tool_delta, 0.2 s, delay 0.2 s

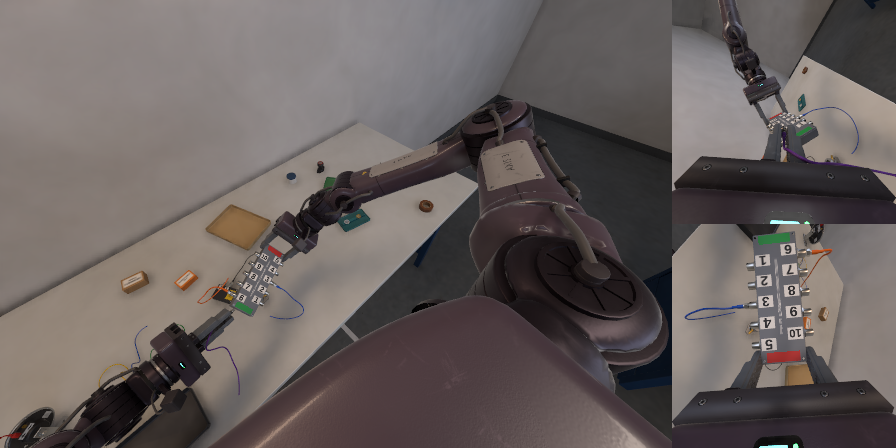R -168 595 382, -69 71 -12, -72 -67 20, 60. L -237 552 184, 57 20 80, 21 90 -38, 7. Camera 846, 0 78 63, 100 0 0

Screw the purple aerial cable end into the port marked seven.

R510548501522500443490 L505504500500500498493
